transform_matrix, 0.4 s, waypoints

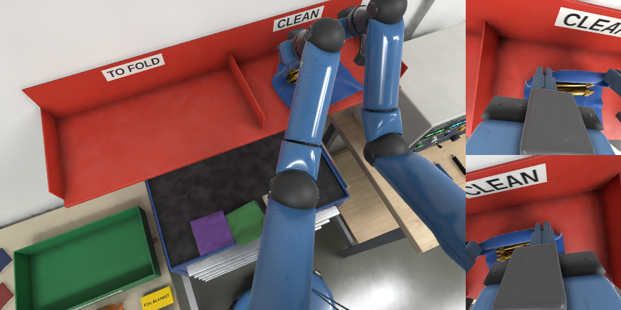R 754 -321 409, 58 0 -82, -1 -100 0, 5. L 741 -169 414, 62 -4 -78, -6 -100 0, 5. Base. Camera 244 177 991, 42 -15 -90, -38 -93 -2
right matrix: 0.818 -0.006 0.576 0.754 -0.005 -1.000 -0.003 -0.321 0.576 -0.001 -0.818 0.409; gripper: 0.005
left matrix: 0.782 -0.063 0.620 0.741 -0.049 -0.998 -0.040 -0.169 0.621 0.001 -0.784 0.414; gripper: 0.005
base: 0.000 0.000 0.000

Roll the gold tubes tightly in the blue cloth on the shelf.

right matrix: 0.818 -0.007 0.575 0.739 -0.005 -1.000 -0.005 -0.321 0.575 0.001 -0.818 0.413
left matrix: 0.799 -0.046 0.599 0.726 -0.038 -0.999 -0.026 -0.168 0.600 -0.003 -0.800 0.415
